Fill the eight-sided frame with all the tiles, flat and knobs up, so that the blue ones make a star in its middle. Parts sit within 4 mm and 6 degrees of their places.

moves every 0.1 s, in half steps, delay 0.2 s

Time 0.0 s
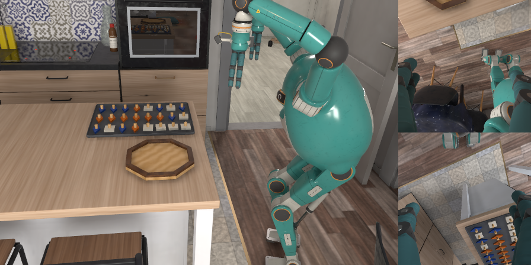C529 R565607619500600500478500402126t500425646i512574647m488574647e581568690 L535601520501600500521499598126t500575645i512426647m488426647e601572499

hold
B501501502
B503505506
B507509511
B511514517
B514519522
B516523527
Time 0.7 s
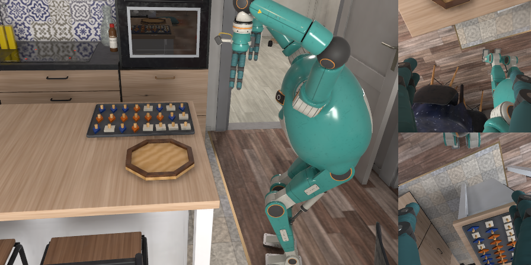C529 R561607614500600500482500402126t500425646i512574647m488574647e575568685 L535601514500600500518500598126t500575645i512426647m488426647e601572495

B519526532
B521529536
B523532539
B524534541
B526536543
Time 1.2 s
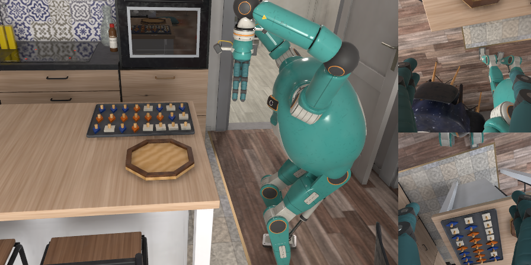C529 R547607591500600500494500400126t500425646i512574647m488574647e552568663 L534601489500600500505499600126t500575645i512426647m488426647e602572478

B526537545
B526538546
B526538546
B526537545
B526536543
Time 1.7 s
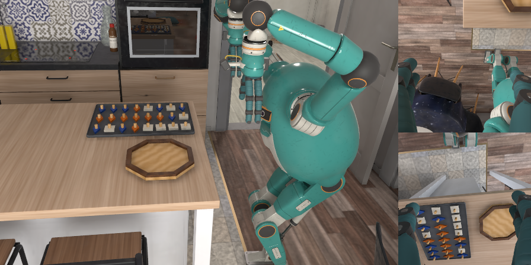C529 R534607557500600500511500401126t500425646i512574647m488574647e526568629 L538601454500600501488499599126t500575645i512426647m488426647e607572455

B524534541
B522531538
B520528534
B518525530
B516521526
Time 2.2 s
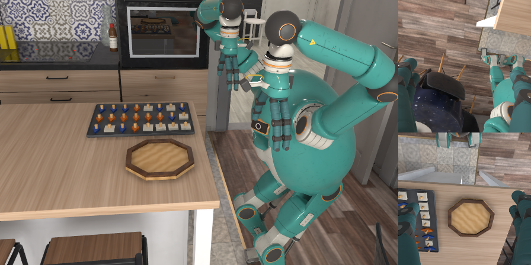C529 R527607525500600500527500404126t500425646i512574647m488574647e508568595 L547601424500600501473499596126t500575645i512426647m488426647e615572436

B513517521
B509513516
B506508510
B503503504
hold
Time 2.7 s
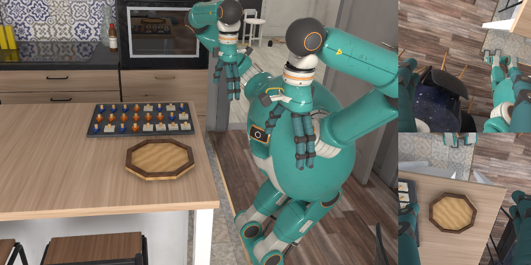C529 R525607510500600500534500406126t500425646i512574647m488574647e501568578 L553601410500600501466499594126t500575645i512426647m488426647e619572427

hold
hold
hold
hold
hold
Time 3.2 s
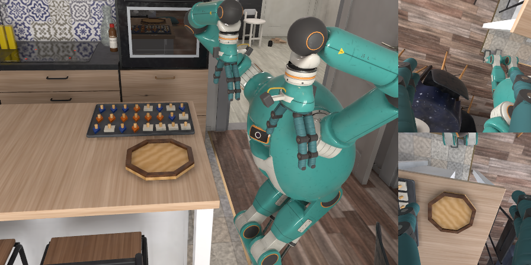C529 R525607510500600500534500406126t500425646i512574647m488574647e501568578 L552601411500600501466499594126t500575645i512426647m488426647e619572427

hold
hold
R494504503t500502500i500498500m500498500
R484508511t500511500i500489500m500489500
R464514525t500512500i500488500m500488500
R444520537t500510499i500489499m500489499
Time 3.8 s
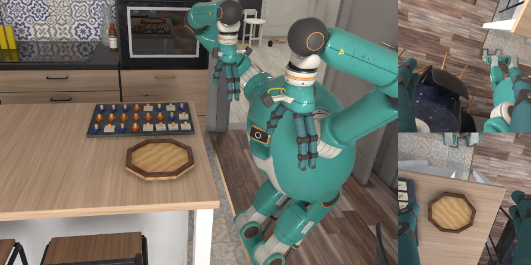C529 R523608511500600500534500406124t500429646i512570647m488570647e500569580 L552601410500600501466499594126t500575645i512426647m488426647e619572427

R432528546498502500500t500507499i500490499m500490499
R426534551t500506500i500489500m500489500e475532570
R425540553t500506500i500488500m500488500
R426542551500500500500t500506500i500487500m500487500
R426546551500502498500t500507500i500488500m500488500
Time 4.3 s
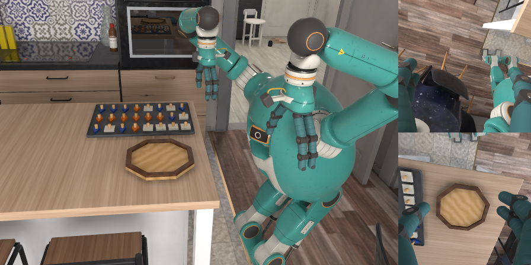C529 R505617524500600499533499406092t500443646i512551647m488551647e492578596 L552601411500600501466499594126t500575645i512426647m488426647e619572427

R425550552t500508500i500488500m500488500
R425552552498500500500t500509500i500488500m500488500e494540560
R426554551t500509500i500488500m500488500e499536559
R427554553500502500500t500509500i500488500m500488500
R425556552500502500500t500509500i500488500m500488500
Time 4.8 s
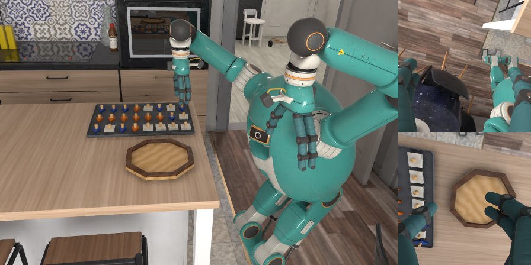C529 R484631538501600497533497405062t500454646i512533647m488533647e489590613 L552601411500600501466499594126t500575645i512426647m488426647e619572427

R425556552498502500500t500512500i500489500m500489500
R425554552t500512500i500495500m500495500
R425552552t500512500i500496500m500496500
R426550551t500512500e505522527
R426548551498502500500t500503499i500496499m500496499e507518525
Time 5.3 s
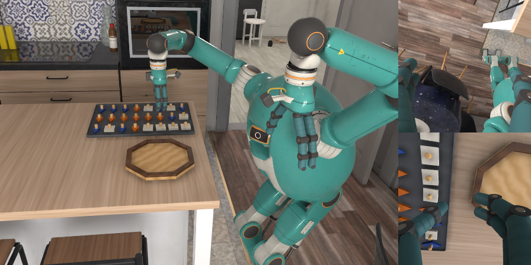C529 R463646553501600497531496405033t500471646i512521647m488521647e489600624 L552601411500600501466499594126t500575645i512426647m488426647e619572427

R426544551t500511496i500490497m500490497
R428540551t500503499i500498499m500498499
R432534546t500510498i500495499m500495499
R446530537498500500500t500498502i500505502m500505502
R461524528t500498502
